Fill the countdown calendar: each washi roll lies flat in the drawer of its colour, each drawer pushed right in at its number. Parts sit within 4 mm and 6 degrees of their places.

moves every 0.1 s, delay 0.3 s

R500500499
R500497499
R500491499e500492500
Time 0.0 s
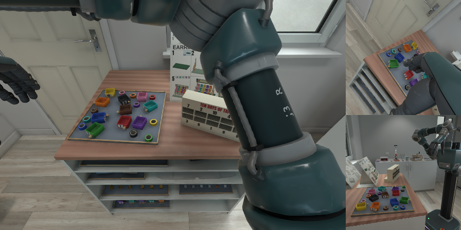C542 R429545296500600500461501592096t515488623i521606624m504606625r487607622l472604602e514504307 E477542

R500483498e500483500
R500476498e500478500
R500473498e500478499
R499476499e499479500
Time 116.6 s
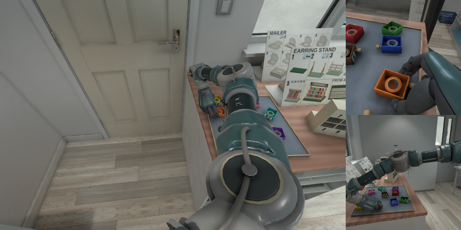C548 R556642383550586495490500401047t515516624i524578625m506578625r490540566l479539559e549567340 E450548

Rt502521496i499493499m500492498r500500497l500500497
Rt502522495i499490498m500490497r500500497
Rr500500497l501500497
R500494497t501521496i499488498m499488497r500500497
R500488497r500500497l501500498
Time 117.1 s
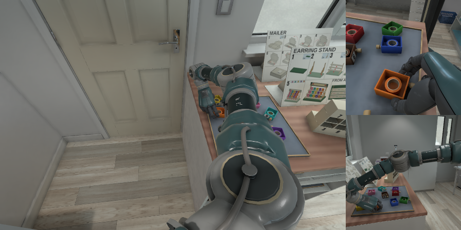C548 R556642383550586495490500401044t515518624i524577625m506577625r490540564l479539558e549567340 E450548

R500479498r500500497l500500498
R502472497500499500500
R514475492500496500500r500501497l500500498
R528483486500492500500
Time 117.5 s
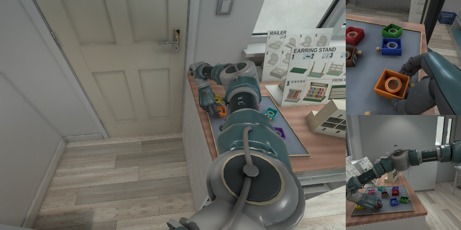C548 R556639383550586495490500401043t515518624i524576625m506576625r490540561l480539555e551565340 E450548

R542491481500489500500
R549497477500487500500t501522495r499501499l500501499
R552500476500486500500
R552500476500485500500
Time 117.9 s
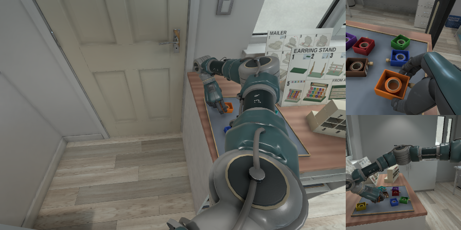C548 R564630380550587499498500400043t515518624i523576625m506576625r491541558l479539553e561559337 E450548

R551499477500485500500r500501499l500501499
R550499477500486500500
R549500478500486499500e531494468
R548500478500486499500e528495467
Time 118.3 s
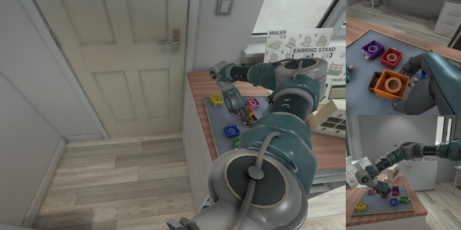C548 R586630371549587509519500402043t515518624i523576625m506576625r490541557l479540552e579555326 E450548

R547500479500487500500e524492468
R546499479500487500500e521491469
R543500480499488500500
R542500481500488500500
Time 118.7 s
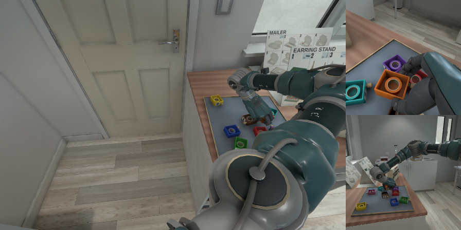C548 R606630363546586519539500408043t515518624i523576625m506576625r490542556l478541551e593551311 E450548

R541499482500488500500
R540499482500488500500e511491473
R539499483500489499500e509493475
R538500483500489499500e508494475
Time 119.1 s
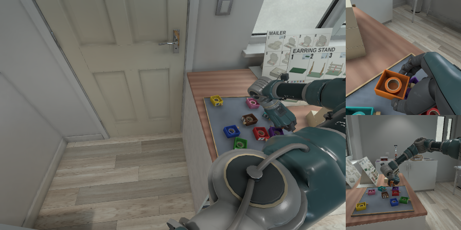C548 R625631356542587527555500416043t515518624i523576625m506576625r490542556l478541551e601546298 E450548

R537499484500489500500
R537499484501490500500
R536499484501490500500
R536500484500490500500e504498481
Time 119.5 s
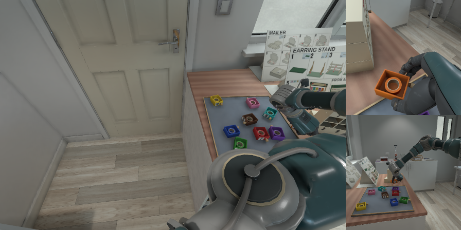C548 R641630349537587533568499427043t515518624i523576625m506576625r490542556l478541551e605542286 E450548

R536499485500489499500e504501482
R535499485500490499500e503501483
R534499484500490500500e503503485
R534499485500490500500e503506487
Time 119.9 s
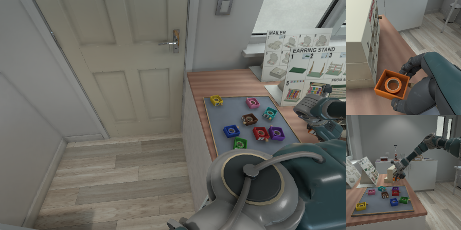C548 R657631343531587539578500438043t515518624i523576625m506576625r490542556l478541551e607539277 E450548

R533499486500490500500
R532499486500491499500
R531499486500491499500
R530499487500491500500
